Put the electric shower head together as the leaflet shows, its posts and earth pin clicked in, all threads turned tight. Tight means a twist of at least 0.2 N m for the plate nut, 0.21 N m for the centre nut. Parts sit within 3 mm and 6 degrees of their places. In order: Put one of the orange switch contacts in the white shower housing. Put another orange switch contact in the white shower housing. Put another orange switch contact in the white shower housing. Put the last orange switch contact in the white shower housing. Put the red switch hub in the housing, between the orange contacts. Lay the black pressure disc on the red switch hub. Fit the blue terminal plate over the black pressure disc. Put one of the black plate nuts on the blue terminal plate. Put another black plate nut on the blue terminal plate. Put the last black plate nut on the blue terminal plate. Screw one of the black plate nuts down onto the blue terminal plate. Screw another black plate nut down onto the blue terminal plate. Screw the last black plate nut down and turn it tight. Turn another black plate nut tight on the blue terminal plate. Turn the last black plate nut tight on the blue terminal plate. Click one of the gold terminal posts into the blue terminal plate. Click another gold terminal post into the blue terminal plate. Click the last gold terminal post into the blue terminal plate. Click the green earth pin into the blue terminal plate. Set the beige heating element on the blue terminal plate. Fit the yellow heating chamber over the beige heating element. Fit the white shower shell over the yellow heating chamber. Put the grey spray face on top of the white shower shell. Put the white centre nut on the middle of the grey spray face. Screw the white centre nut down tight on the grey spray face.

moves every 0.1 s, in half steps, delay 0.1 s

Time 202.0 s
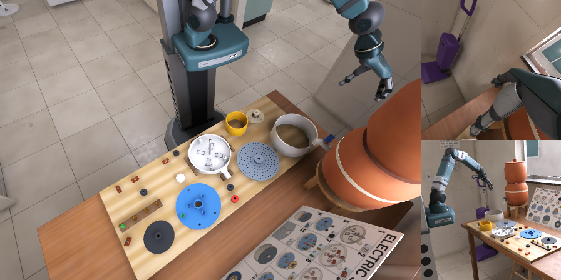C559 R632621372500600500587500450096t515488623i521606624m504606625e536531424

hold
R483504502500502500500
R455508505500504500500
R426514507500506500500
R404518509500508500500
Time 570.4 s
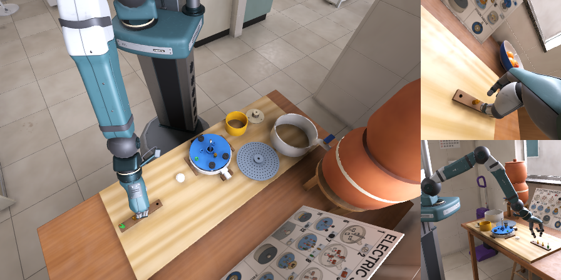C559 R450666283481598493533500406011t515528624i515566626m506543574e444538358

hold
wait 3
R500514500
R500530500
R500538500
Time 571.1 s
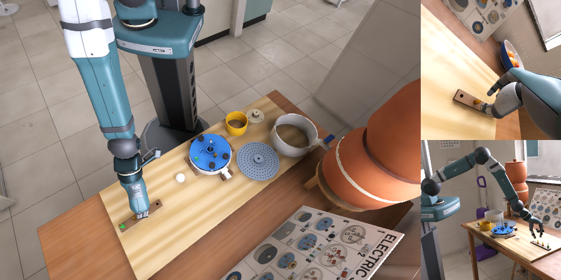C559 R450669284481598493533500405011t515528624i515566626m506543574e444540357

R500534500
R500532500
R500528500
R500516500
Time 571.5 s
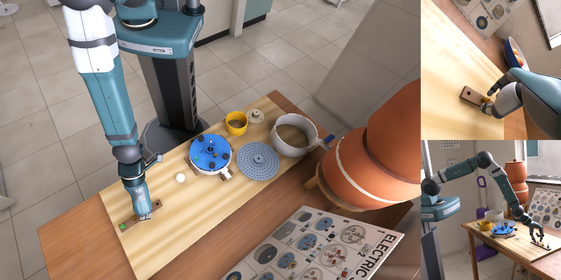C559 R450676283481598493533500405011t515528624i515566626m506543574e444546355

hold
hold
Rt500504500i500496500
hold
Ri500496500
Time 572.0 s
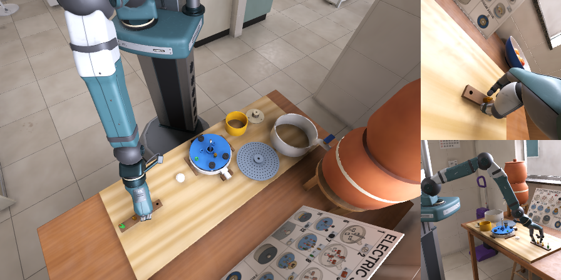C559 R450676284481598493533500405009t515530624i515564626m506543574e444546354

Rt500503500i500496500
Ri500496500
Rt500503500i501495500
Rt500503500i501495500
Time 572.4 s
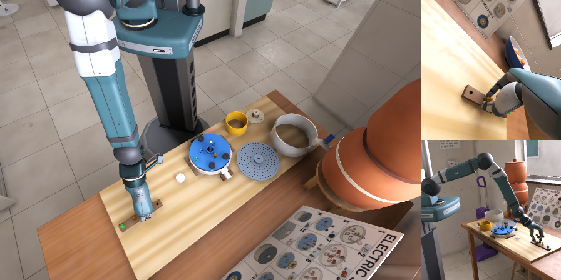C559 R450676284481598493533500405003t515533624i516560626m506543574e444546354

Rt500501501i500499500
Rt500502499i500496498
Rt501505498i501493497m500500497
R501496501
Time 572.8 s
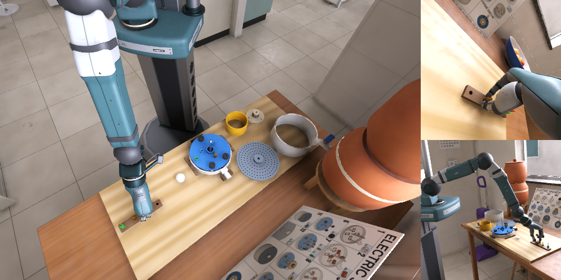C559 R450676283481598493533500405002t515534624i516558626m506543574e444546354

R505472509t500506499i501492498m500500497
R515442519500496500500m500500497
R535414536500492500500m500500497
R550396552500490500500m500500497
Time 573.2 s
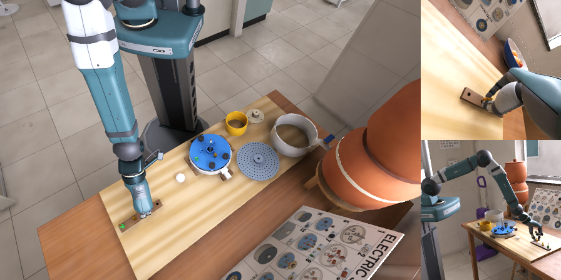C559 R453668286481598493534500406001t515534624i516557626m507544570e446536359

R555390561500488500500
R559392565503486500500t501507498m500500497
R570408574503484500500
R580430584501480499500
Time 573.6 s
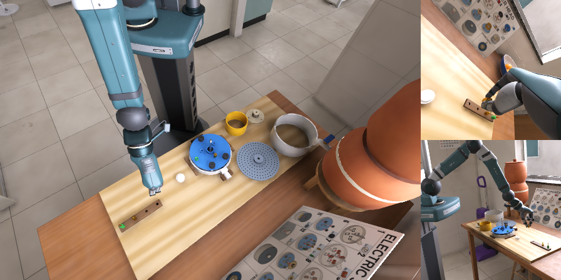C559 R464646299482598491543499410001t515534625i516557626m507544567e451516374

R590462594500476500500t501506498m500501498
R597486601503474500500
R599498604503472500500
R601500606501470499500
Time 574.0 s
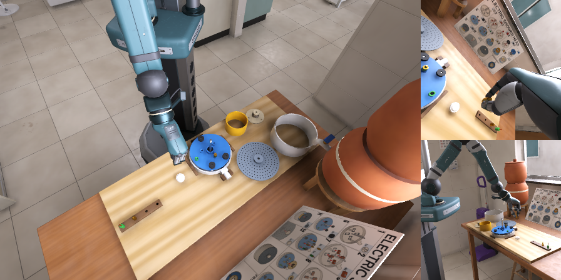C559 R482639319483598488558500418001t515534624i516557626m507545564e458508385

R602500607500468500500
R599508604500468500500
R587538588501472499500
R569574570501478499500
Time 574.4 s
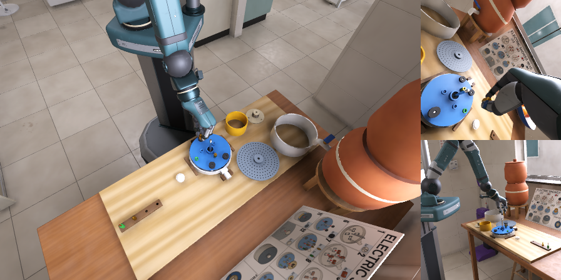C559 R501640340486598484575500433001t515534624i516557626m507545564e468507391

R543596542501486499500
R519600517
R506580506
R501554504
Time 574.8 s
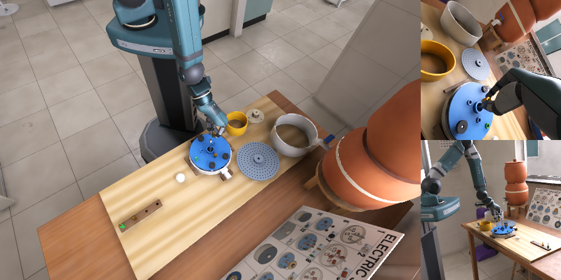C559 R508659346488598484580500440001t515534624i516557626m507545564e480521382

R503526503500500500500
hold
hold
R500500500
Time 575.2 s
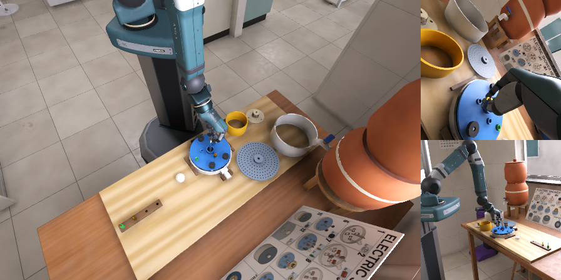C559 R509664347488598484580500440001t515534624i516557626m507545564e481524380

hold
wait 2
R500510500
R501518499
R501518499
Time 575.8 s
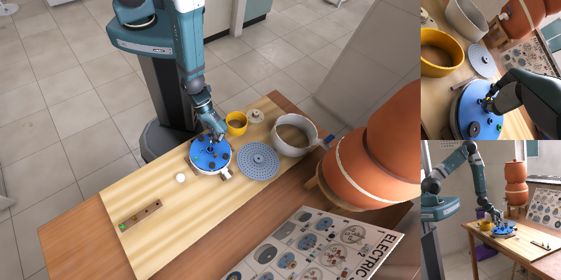C559 R509666347488598484580500440001t515534624i516557626m507545564e482526379

R501512501
R501506501
R500502500
hold
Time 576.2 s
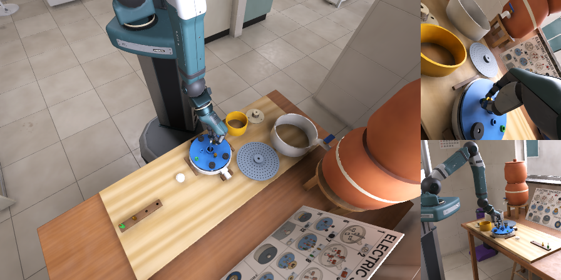C559 R509667347488598484580500440002t516534624i516557626m507545564e483528378

hold
Rt500505499i500496499
Rt500502500i500499500
Rt500499500i500501500
Rt500497500i500503500
Rt500496500i499504500
hold
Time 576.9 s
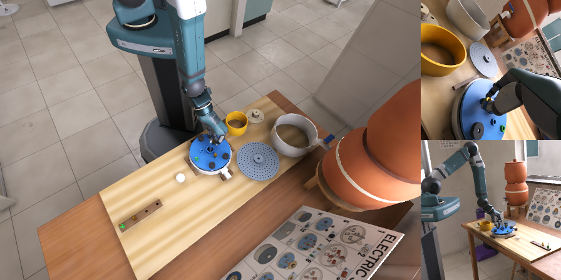C559 R509667347488598484580500440005t515532624i516559626m507545564e483528378

Rt500499500i499503500m500499503
Rt500501500m500499505
Rm500501504
Rm500501504
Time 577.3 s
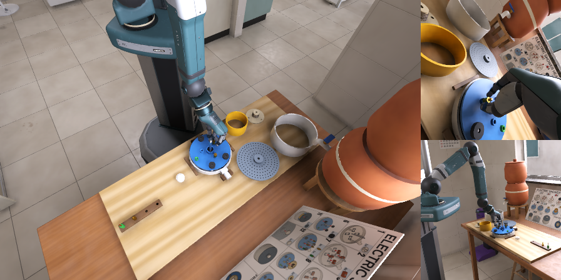C559 R509667347488598484580500440008t515530625i515562626m507544568e483528378

R500498500m499501503
R499488501
R497480503m500500502
R497484503
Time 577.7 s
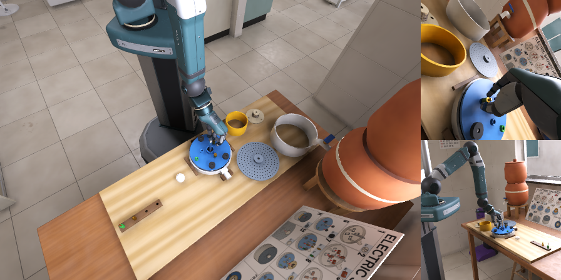C559 R509666347488598484580500440008t515531625i515563626m506545571e482526380

hold
Rm500499501
hold
R500498500t500506500i501493500m500499502
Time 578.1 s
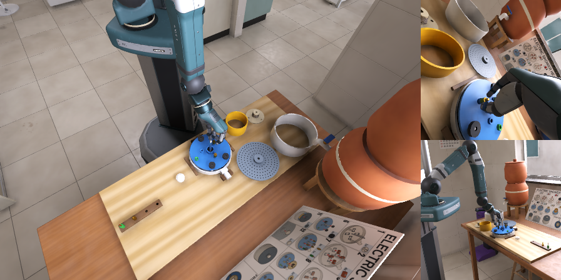C559 R508665347488598484580500440007t515531625i515563626m507544573e482525380

hold
Rt500506500i501492500
Rt500505500i501493499
R500502500t500505500i501497499
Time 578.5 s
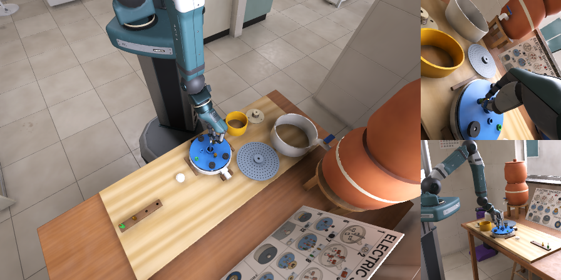C559 R509664347488598484580500440000t515537625i516556627m507544574e481525380

R500506500t500503498i501494498m500500499
R500510500t500504498i501493498m500500497
R499516501
R496522504t501504499m500500497
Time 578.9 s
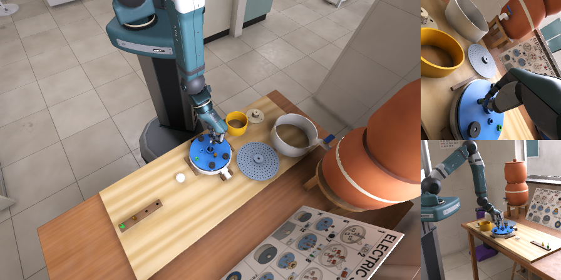C559 R509665347488598484580500440000t515537624i516554626m507544572e482526379

Ri501495499m500500497
hold
hold
hold
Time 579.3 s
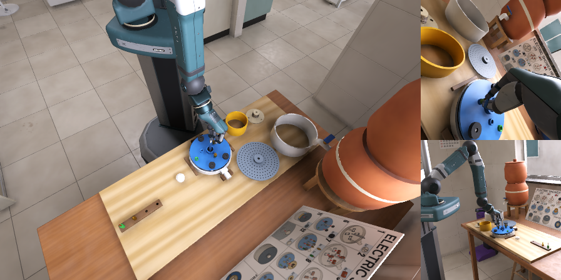C559 R509665347489598483580499440000t514537624i516555627m507544569e482526379

R497508503
R497498500
R497494500
R499490501t500505499i501495498m500500499
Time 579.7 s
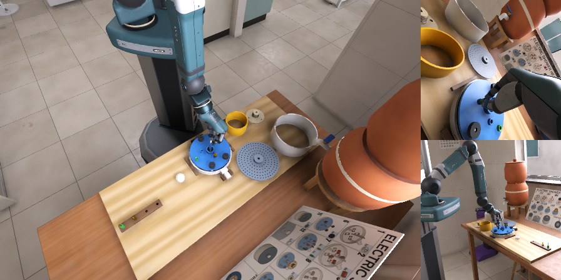C559 R509665347488598484580500440000t515536625i517554626m507544569e482525380

R500488500
R500486500
R500488500
R500492500
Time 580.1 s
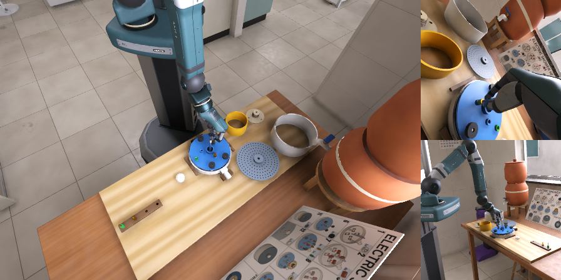C559 R509662347488598484580500440000t515540624i517551625m507544568e481523381

R500496500i500497499
hold
Rt501502499
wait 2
R499472501t500502500i500499500
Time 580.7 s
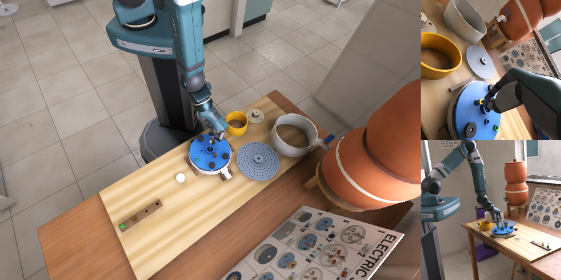C559 R509662347488598484580500440000t515539624i517551625m507544568e480523381

R494444497500502500500t500497500i499505501m500500503
R479424478501512499500t501492500i499511500m500500505
R459424457503522497500t501491500i499513500m500500505
R435448432504530496500t500493500i499510500m500500502
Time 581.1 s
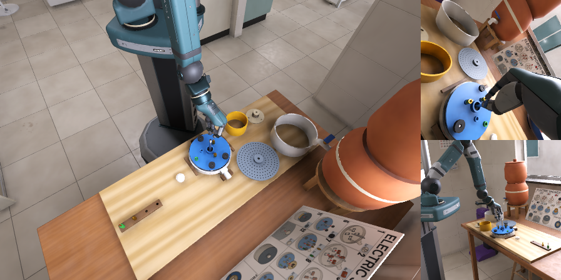C559 R505648343488598486575500434004t515533624i516560625m507544573e472511387

R417480413504536496500m500500502
R407498403504538496500
R403502402502538496500
R402500403502536496500
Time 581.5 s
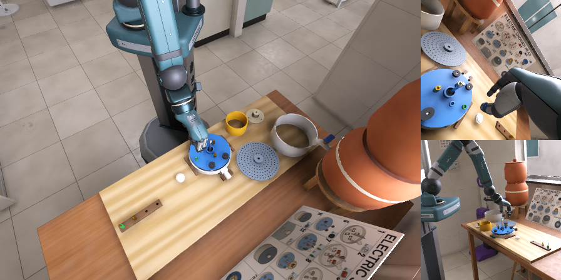C559 R487645324489599492555500416010t515529624i515565625m507544575e461511382

R402500403502534496500
R402502403502534496500
R400506404502532496500
R403520407502530496500
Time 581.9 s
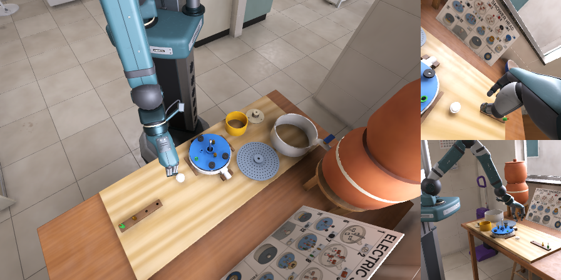C559 R469646305491600497533500405010t515529624i515565625m507544575e451516374

R407538412500528494500
R414558416500526494500
R420568422499522496500
R428566433500518497500
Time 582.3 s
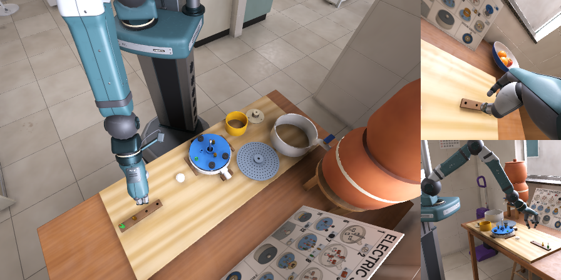C559 R452656287494600500514500401010t515529624i515565625m507544575e443529363

R438556443500516497500
R456542459499512499500
R471528472499508499500
R485514487
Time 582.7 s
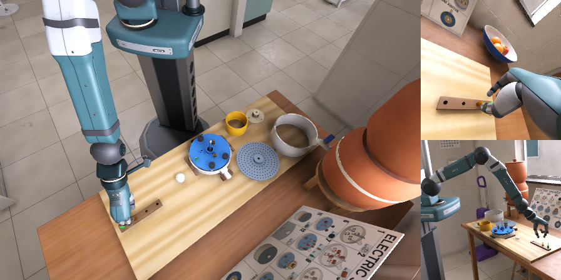C559 R442665278496600501505501400010t515529624i515565625m507544575e439540357

hold
hold
hold
hold
hold
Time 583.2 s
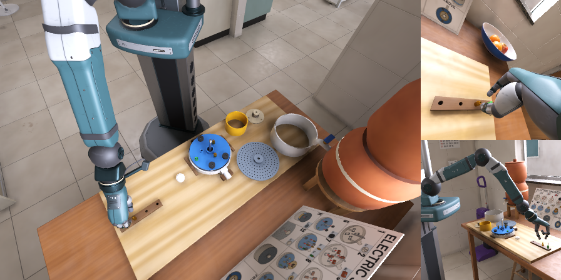C559 R441666277496600500505501400010t515529624i515565625m507544575e438541356

hold
R500516500
R500532500
R500540500
R501536499
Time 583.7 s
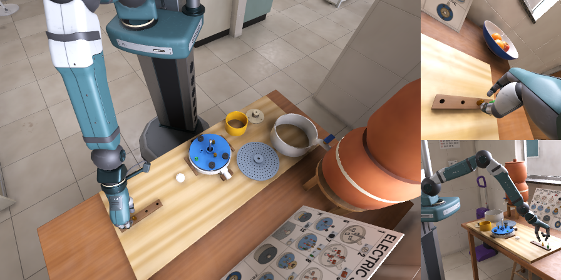C559 R441671277496600501505501400010t515529624i515565625m507544575e438545355

R500530500
R500526500
R500514500
R500506500
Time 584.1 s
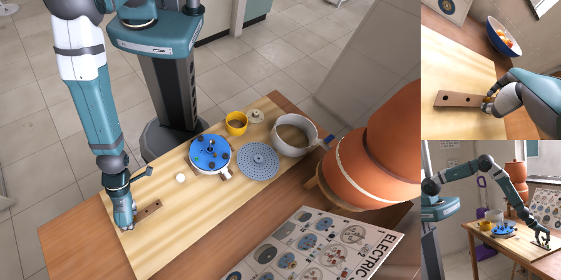C559 R441676277496600501505501400010t515529624i515565625m507544575e438549353

hold
hold
Rt500504500i500495500
hold
Rt500504500i500494500
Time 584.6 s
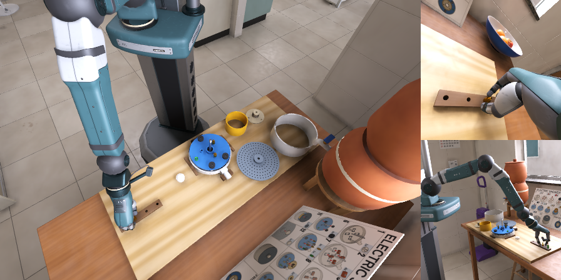C559 R442676277496600500505500400006t515531624i515563626m507544575e438549353

Rt500499500i501493499
Ri501493499
R499502501500500500500i501493500
Ri501494500
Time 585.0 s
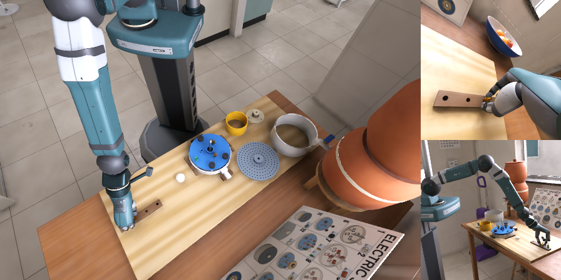C559 R441676277496600500505500400005t515531624i516558626m507544575e438549353

R500502503i501493499
Rt501504500i501493498m500500499
Rt501508499i502491497m500500497
R504492507
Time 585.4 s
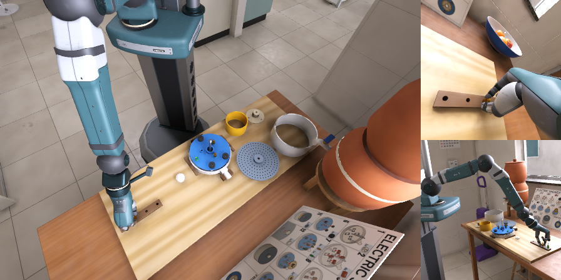C559 R442676277496600500505500400002t515532625i516555626m507544573e438549353

R512470516500498500500i501491497m500500497
R532450536500494500500m500500497
R557442562500488500500m500500497
R575448581500484500500t501507498m500500497
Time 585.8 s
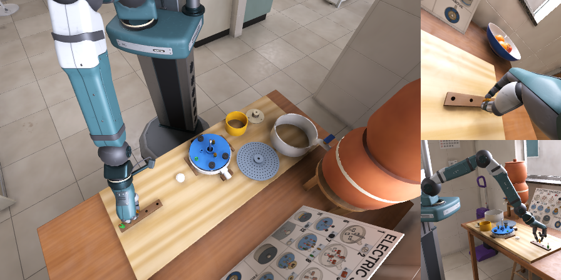C559 R448667285496600499509499400002t515532625i516555626m507544570e442539357

R583458590500482500500
R586470593501482499500m500500497
R590480594503480500500
R591490595503478500500
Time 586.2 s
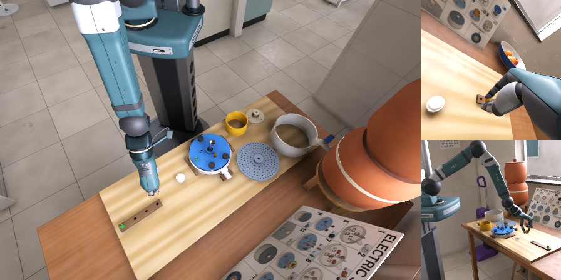C559 R465661304496600499522499403002t515532625i516554626m507544566e451527365

R593500597501476499500m500501498
R593506597501474499500
R593510597501474499500
R586512590501474499500
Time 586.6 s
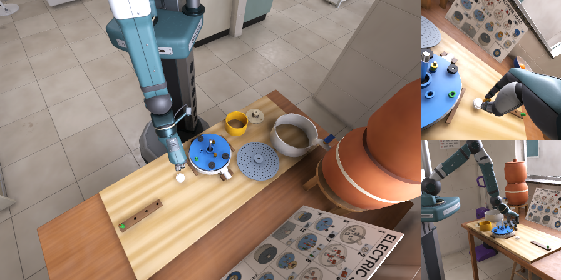C559 R483661324496600498539500408002t515532625i516554626m507545564e462523371

R576514580500476500500
R562512562501480499500
R546508545501486499500
R529506528501492499500
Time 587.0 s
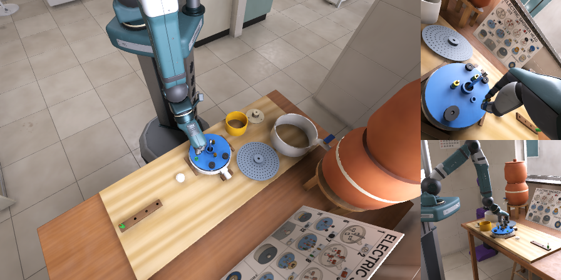C559 R495663337496600498552500415002t515532625i516554626m507545564e471524374

hold
hold
R501500501
hold
hold
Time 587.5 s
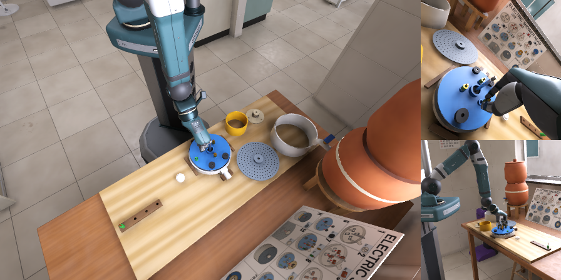C559 R496664338497600498553500415002t515532625i516554626m507545564e472524374

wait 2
R503508500
R506516500
R504516499
R501512499
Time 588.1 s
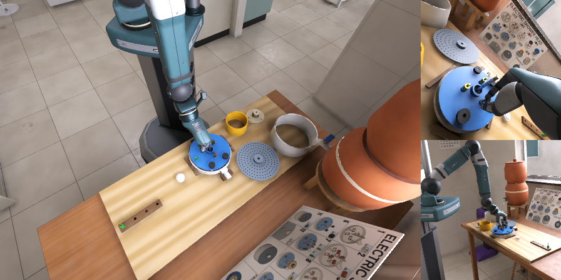C559 R497666338497600498553500415002t515532625i516554626m507545564e474526373

R499506501
hold
hold
Rt501504499i501496499
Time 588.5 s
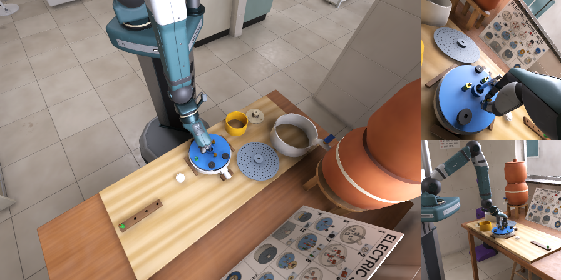C559 R497667338497600498553500415002t515532624i516554626m507545564e474527373

Rt500499500i500499500
Rt500498500i500502500
R500500500t500495500i499503499
Rt500495500i499509499m500500502
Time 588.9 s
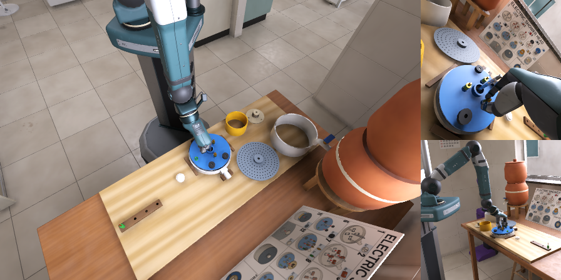C559 R497667338497600498553500415005t515530624i516557626m507545564e474527373

Rt500498500i499509499m500499505
Rt500503500i499505500m500500504
Rm499499506
R499494501i500499500m499499505
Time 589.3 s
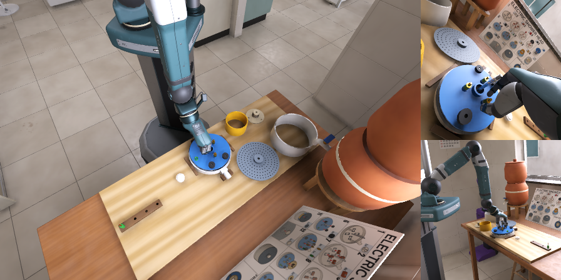C559 R497667338497600498553500415009t515530625i515564626m507544570e474527373

R496484501m500499504
R496482501m500500502
Ri500499500
hold
